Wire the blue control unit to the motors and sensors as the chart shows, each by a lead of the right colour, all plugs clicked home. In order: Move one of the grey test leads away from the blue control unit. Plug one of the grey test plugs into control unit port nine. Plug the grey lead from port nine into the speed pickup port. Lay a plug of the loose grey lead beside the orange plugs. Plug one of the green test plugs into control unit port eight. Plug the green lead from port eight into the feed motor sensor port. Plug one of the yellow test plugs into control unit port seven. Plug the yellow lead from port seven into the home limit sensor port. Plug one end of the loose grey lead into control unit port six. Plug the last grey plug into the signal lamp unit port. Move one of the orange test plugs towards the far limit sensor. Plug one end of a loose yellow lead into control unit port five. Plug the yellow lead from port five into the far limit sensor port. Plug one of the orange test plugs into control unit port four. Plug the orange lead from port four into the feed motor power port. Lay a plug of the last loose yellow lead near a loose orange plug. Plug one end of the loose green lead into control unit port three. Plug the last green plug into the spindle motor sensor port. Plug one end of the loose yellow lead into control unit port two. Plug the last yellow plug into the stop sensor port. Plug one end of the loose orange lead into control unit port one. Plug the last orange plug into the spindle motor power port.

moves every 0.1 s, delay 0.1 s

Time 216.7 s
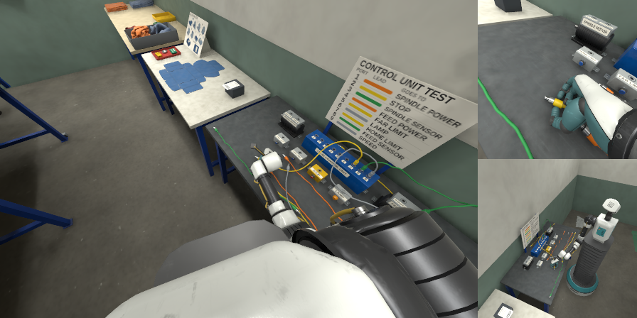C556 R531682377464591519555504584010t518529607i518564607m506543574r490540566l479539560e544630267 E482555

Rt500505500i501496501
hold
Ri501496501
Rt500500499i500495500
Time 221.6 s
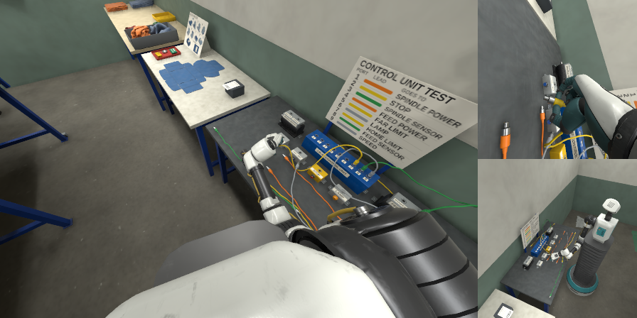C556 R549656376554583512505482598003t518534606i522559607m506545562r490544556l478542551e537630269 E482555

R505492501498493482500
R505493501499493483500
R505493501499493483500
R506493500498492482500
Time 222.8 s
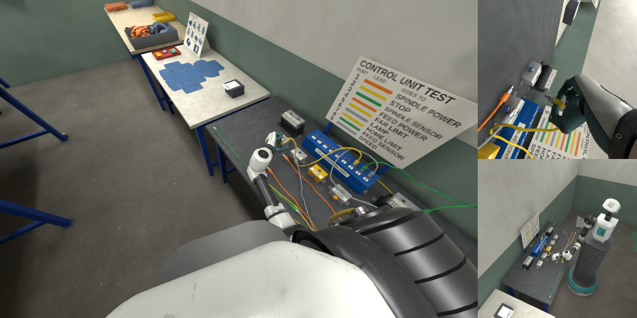C556 R558648378590533529469499595004t520533606i519558607m506545562r490544556l478542551e541631265 E482555

R499498499
Rt499510495i501490494
hold
B502500500
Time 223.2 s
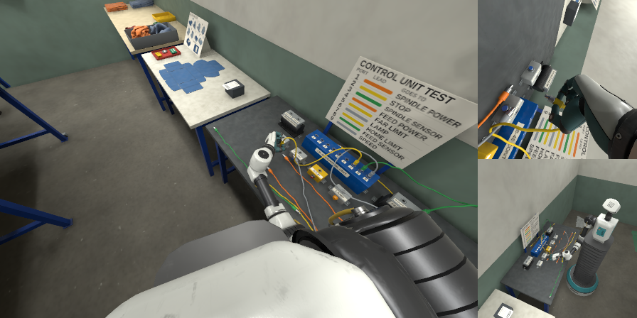C556 R558648378590533529469499595004t519533606i518558607m506545562r490544556l478542551e541631265 E482555

B509499500
B520499499
B531499499
B538498498
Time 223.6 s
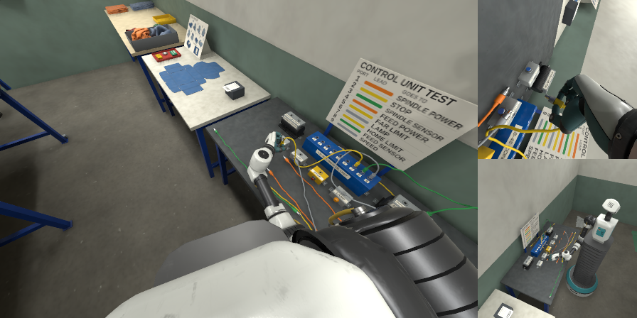C555 R558647379590533529469499595004t519533606i518558607m506545562r490544556l478542551e540631268 E481555

B541498498
B539498498
B533498499
B523499500
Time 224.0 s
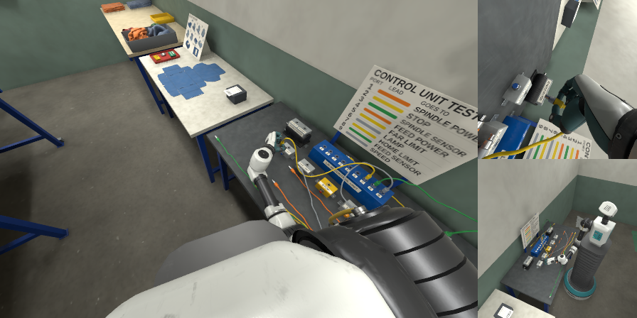C556 R558648378590533529469500595004t519533606i518558607m506545562r490544556l478542551e542631262 E482555

B511500500
hold
hold
hold
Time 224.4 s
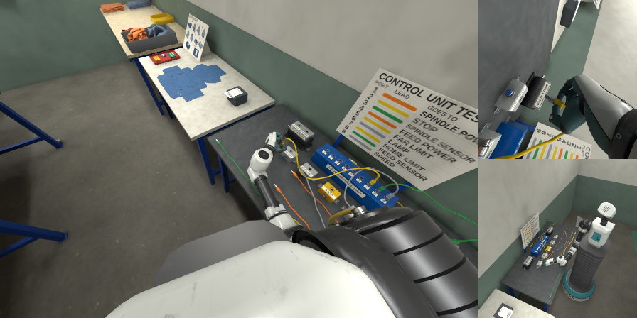C556 R558647377590533529470499595004t519533606i518558607m506545562r490544556l478542551e542631264 E482555

hold
hold
hold
hold
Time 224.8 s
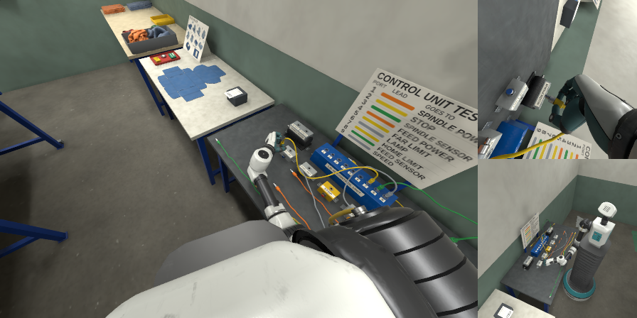C556 R558648378590533529469499595004t519533606i518558607m506545562r490544556l478542551e541631265 E482555

hold
hold
R507503501
R516509504
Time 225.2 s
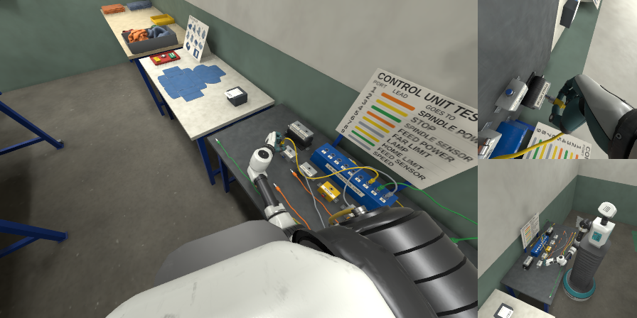C556 R558648378590533529469499595004t519533606i518558607m506545562r490544556l478542551e541631265 E482555

R525516508
R528519510
R527518510
R523515509t499511495i502489494
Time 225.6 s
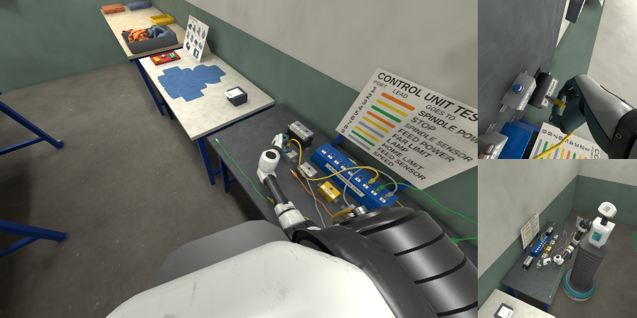C556 R570656382590533529470499595004t519533606i518558607m506545562r490544556l478542551e551629269 E482555

R517510507t499510496i502490495
R511507504
R505502502i502490494
R501500500
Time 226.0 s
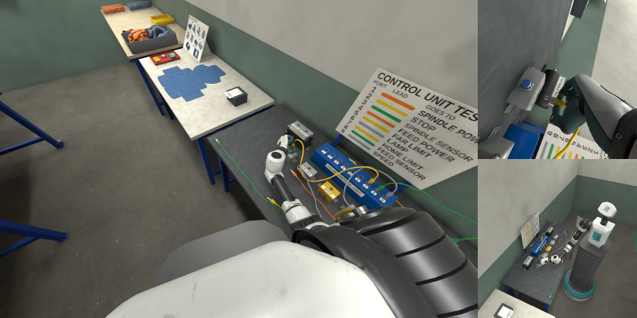C556 R576660384590533529470499595004t518534606i518559607m506545562r490544556l478542551e554628271 E482555

hold
hold
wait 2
R499501500
R499505500500500499500
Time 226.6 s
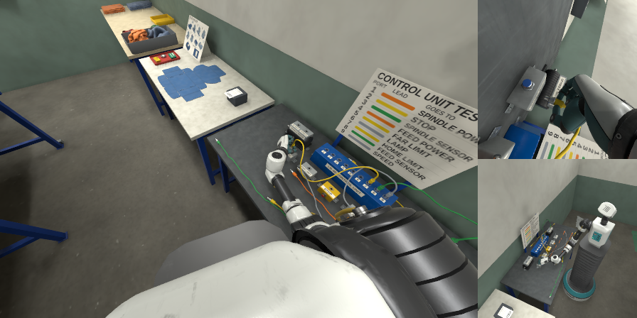C556 R576660385590533529469499595004t517534606i518559607m506545562r490544556l478542551e554628271 E482555

R499506501
R499505500
R499503500
R499503499
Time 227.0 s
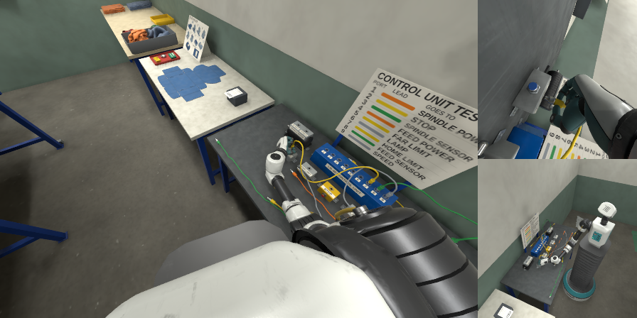C556 R576663385590532529470500595004t517534606i518559607m506545562r490544556l478542551e554628272 E482555

R499503499
R499502499
R500501500
hold
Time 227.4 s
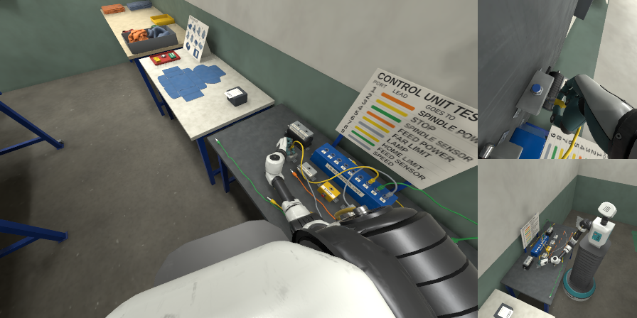C556 R576664385590532529470500595003t517534606i518558607m506545562r490544556l478542551e554628273 E482555

Rt502513494i502488493
Rt503515492i503486491
Rt503518490i504483489
R499501499501499500500t504521488i505481487
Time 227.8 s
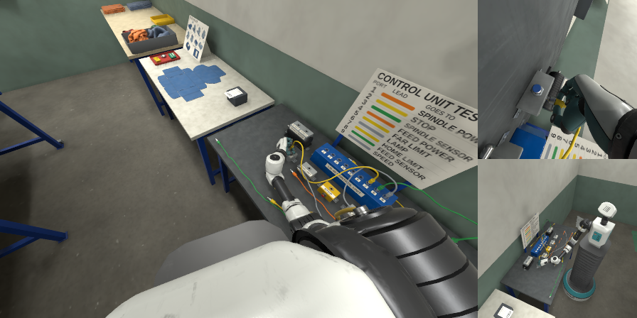C556 R576665385590532529470500595003t517534606i518558606m506545562r490544556l478542551e554628273 E482555

R499502499502499500500t504522487i505479486
R500505498503500501500
R500507498
R500509498502500501500i505479485
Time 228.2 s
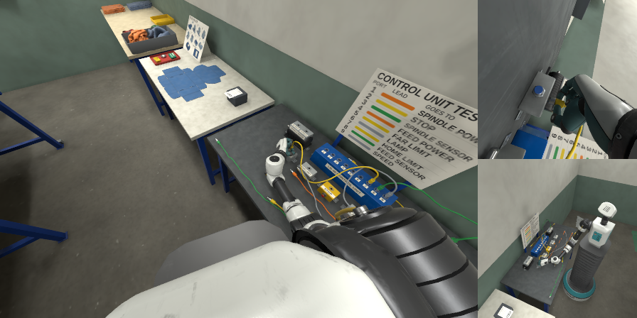C556 R576666385590532531469496595002t516535605i518558607m506545562r490544556l478542551e554628273 E482555

R500512498503500501500
R500514498
R500514498501500501500
R500514498
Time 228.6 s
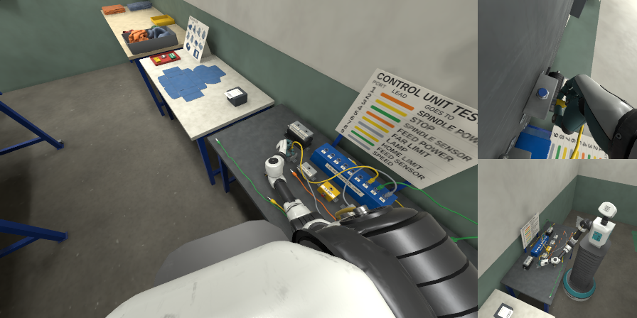C555 R576667386589531532469492595002t514535605i518558607m506545562r490544556l478542551e555628275 E482555

R500513498499500500500
R499509498498500499500
R499506498496500499500
R499502498495500498500
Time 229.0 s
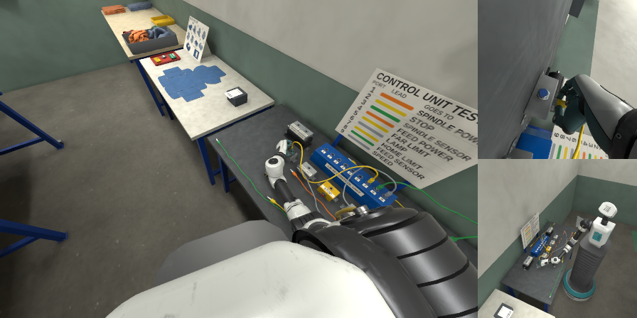C555 R576668386589532532469492595002t513535604i518558607m506545562r490544556l478542551e555628275 E482555

R499500499495500498500
R499498499496500498500
R499498499t506522487i505479486
R499498499
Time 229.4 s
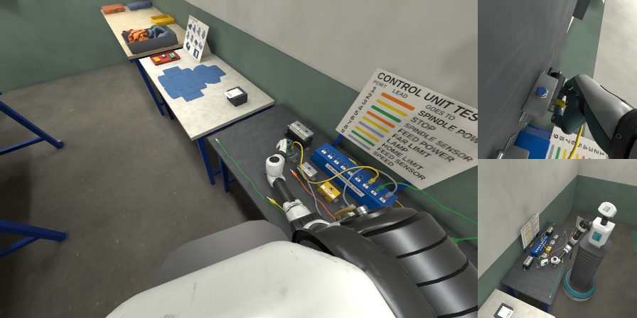C556 R576667385589533531469497595002t516535605i518558607m506545562r490544556l478542551e554628273 E482555

hold
Rt504520488i504480487
Rt503516491i503484490m500500499r500500499l500500499
Rt502511494i502489494l500501499
Rt501504498i500496498l500501500
R498498499t500499500i499500500m500500501r500500501l500500501
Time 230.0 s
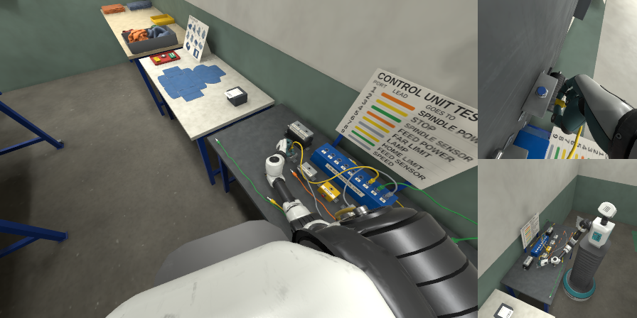C556 R576667385590532530469497595003t516535605i519559607m506545562r490543555l478542550e554628273 E482555

R494495498501500500500t500496501i500502500m500500501r500500501
R488492496t500495501i500504499m500500501
R481488494t499483500i498518499m500499505r500500503l501498503
R477486492t498481509i497527513m500499506r500498506l501498505
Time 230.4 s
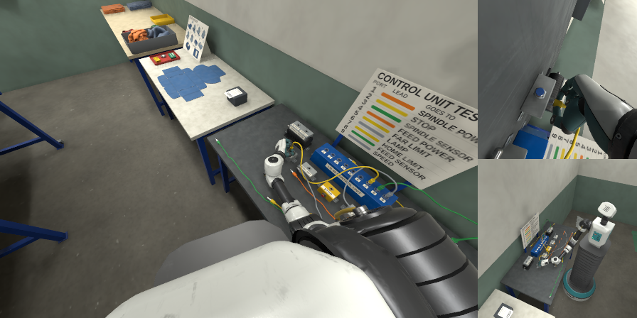C556 R572665384590532531469496595010t516530606i518563607m506545563r490543556l478542551e551629271 E482555

R474482492t499480512i498520513m500500506r500496505l500499503
R472478493i499509508m500500506r500498505l501498503
R472475494499500501500t499495505m500499505r500499503l501498503
R475474495499501504500t498499502m500499504
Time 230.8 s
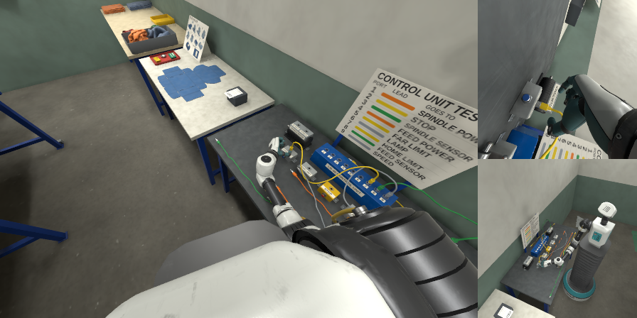C556 R561657381590532531469496595043t514507618i515587620m506544571r490540563l479539556e544630268 E482555

R484473494499503508500t500500501r500500502l500500502
R493475494499504512500t502500500
R500478494498504516500
R504478494498505517500l500501501
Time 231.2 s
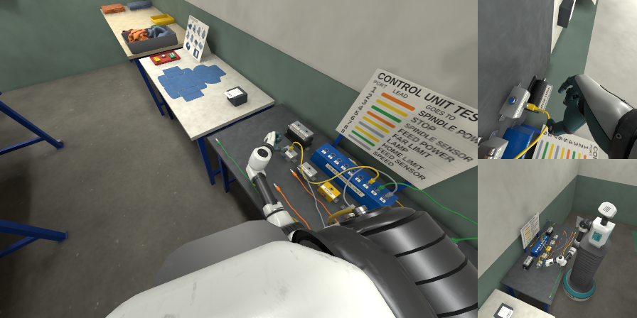C556 R556649379586542527472495596043t514507620i515587620m506543574r490540565l479538558e540630267 E482555

R505478493497505517500
R505479493497505517500
R505478494498505518500
R505478494498506518500
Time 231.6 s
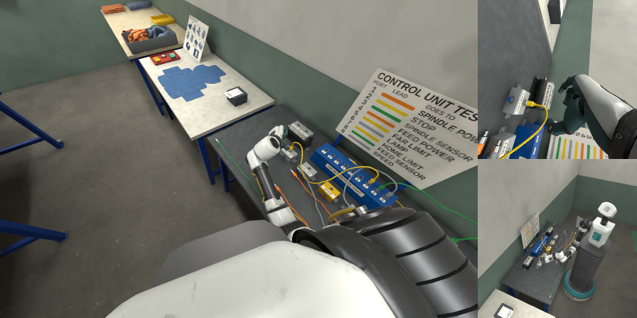C556 R558640376572567519482492598043t515507619i515587620m506543574r490540566l479539559e543630269 E482555

R505479493497506517500
R505480493497505517500t500502497i500496494
R504482494498504515500t501511488i501488488
R503485495498503512500t501511487i502489489
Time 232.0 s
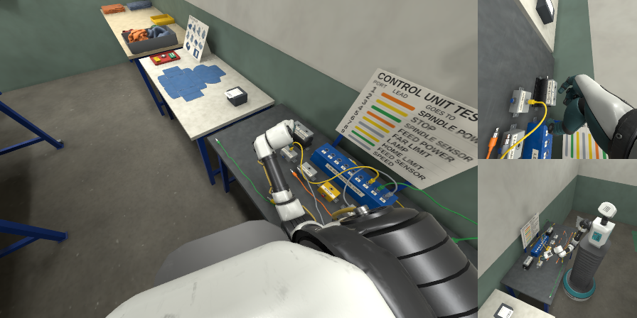C556 R560633373554583512491491599039t515509618i515583616m506543574r490540566l479539559e551628274 E482555

R501491497499502507500t501509491i502490494
Rt501507497i501493499
Rt501510500
Rt501508500i500495500
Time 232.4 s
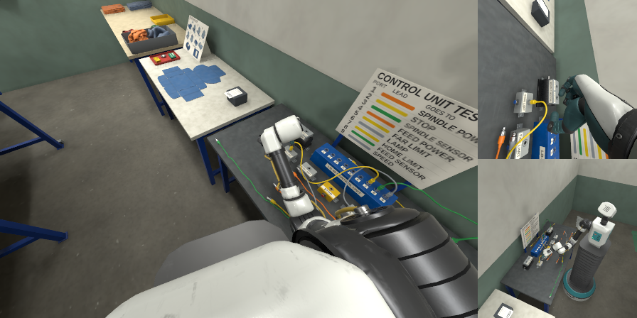C556 R560631372547588510494492599022t517521607i517571608m506543574r490540566l479539559e553627276 E482555

Rt499498499i500497499
Rt500505497i502489495m500500498r500500498l500500498
Rt501500500i500498500m500500501r500500501l500500501
R500499499t501502501m500500501r500500501l500500501
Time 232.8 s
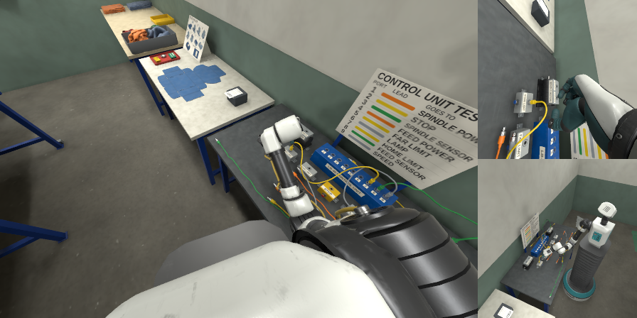C556 R560631372547588510494492599010t517528605i518562605m506543573r490540565l479539558e554627276 E482555

Rt500501500i500500501m500500501r500500501
Rt500501500i500502501
hold
hold
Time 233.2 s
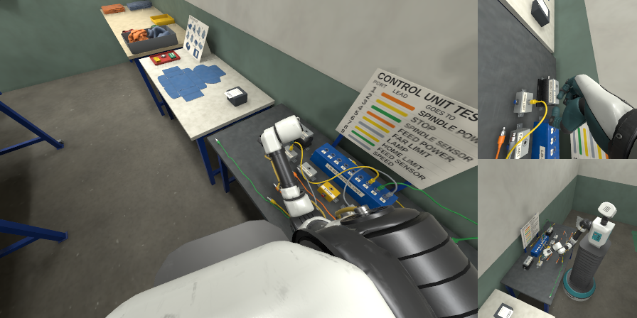C556 R560631372547588510494492599010t518529606i518565608m507543574r490540566l478539560e554627276 E482555

B498500497
B493500490
B486500478
B478500466
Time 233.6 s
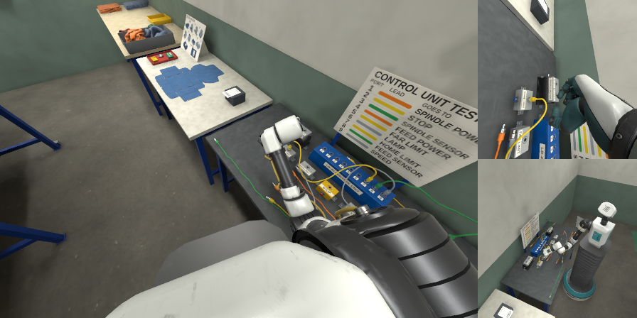C556 R560631371547588510494492600010t518529606i518565608m507543574r490540566l478539560e555627274 E482555

B470501455
B463502446
B458502438
R498498499 B454502431
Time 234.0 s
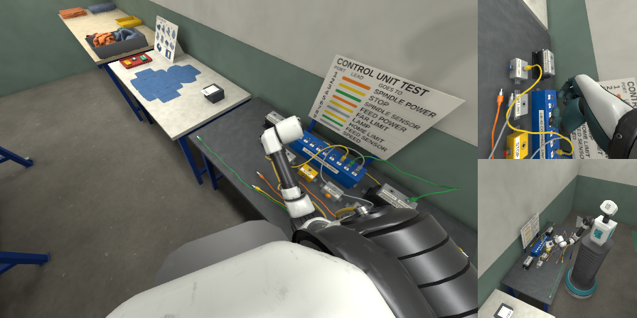C556 R560631371547588510494492599010t518529606i518565608m507543574r490540566l478539560e554627274 E482555

B451503426
B449503423
B446504420
B448504421
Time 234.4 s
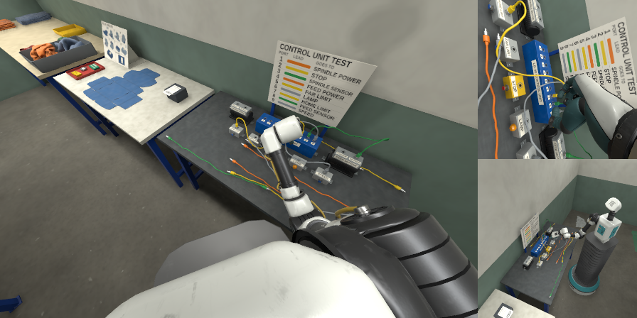C556 R560631372547588510494492599010t518529606i518565608m507543574r490540566l478539560e553627275 E482555

B449503423
B452503427
B455503433
B460502439
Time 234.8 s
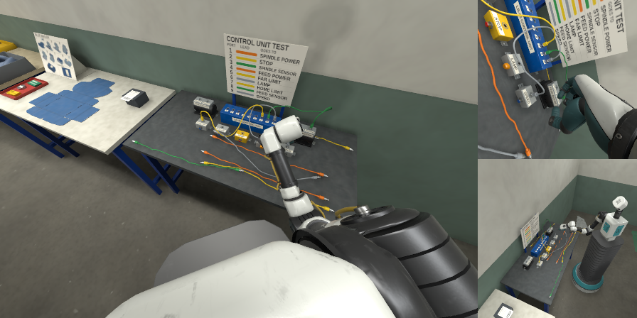C556 R559631372547588510494491599010t518529606i518565608m507543574r490540566l478539560e551627280 E481555

B466501448
B473501459
B479501469
B487500480
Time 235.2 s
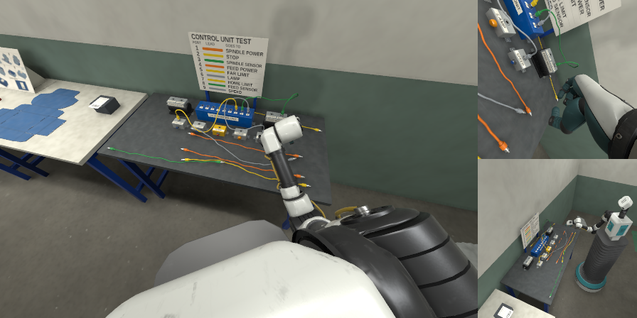C555 R560631373547588510494491599010t518529606i518565608m507543574r490540566l478539560e552627279 E481555

hold
hold
hold
hold
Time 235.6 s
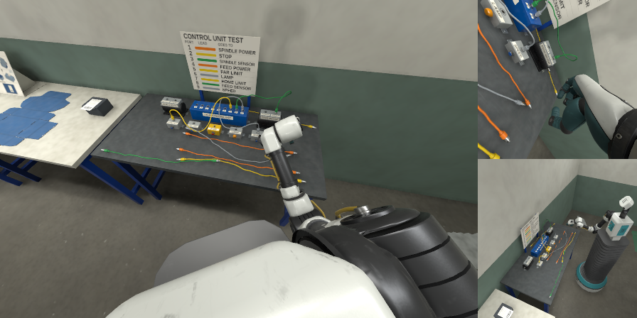C556 R560631372547588510494492599010t518529606i518565608m507543574r490540566l478539560e554627276 E482555

hold
hold
R504508498500501504500
R508520499499503509500
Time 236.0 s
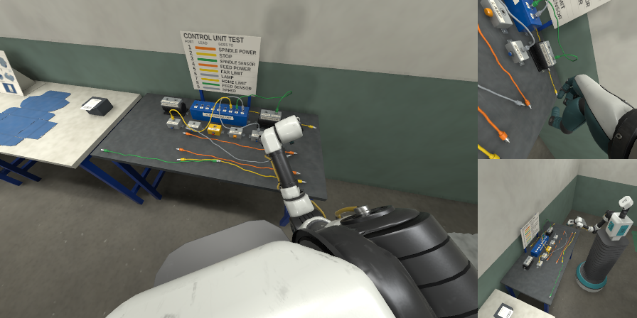C556 R560631372546588510494492599010t518529606i518565608m507543574r490540566l478539560e554627276 E482555

R513531499498504514500
R516537499497505517500
R517539498497505518500
R517539498498505518500
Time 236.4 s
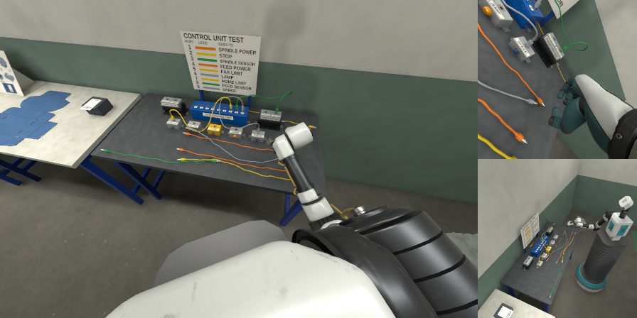C556 R565646372527596504502495600010t518529606i518565608m507543574r490540566l478539560e568625272 E482555

R516539498498505517500
R514538498498505516500
R510533498499504511500
R506527499500502506500
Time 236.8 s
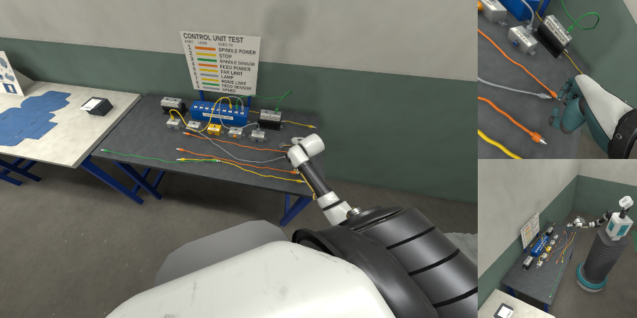C556 R571663371504600500510499599010t518529606i518565608m507543574r490540566l478539560e581620268 E482555

R501521499
R499516499500500501500
R499507500
hold
